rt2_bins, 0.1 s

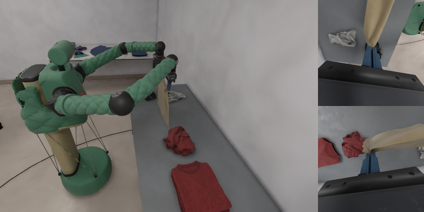R 815 -205 1228, 0 0 -100, -1 100 0, 2. L 817 153 1220, 0 0 -100, -100 6 0, 2. Base. Camera 492 -1208 1814, 20 79 -58, 98 -21 5

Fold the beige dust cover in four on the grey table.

0 140 128 137 128 128 128 255 140 128 136 128 128 128 255 128 128 128
